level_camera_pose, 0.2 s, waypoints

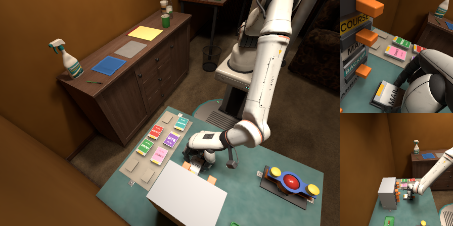R 63 694 267, -14 96 -23, -85 0 53, 30, tips 21 31 177, 21 101 178, 9 64 89, -14 61 79, -31 59 72. Base. Camera 719, -5 78 62, 100 7 0
R516673317486596477415500553030t500500500i500500500m500500500r500500500l500500500 B500500500

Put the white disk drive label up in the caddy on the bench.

R516675316485596476415500553014t501515497i501486497l501499501
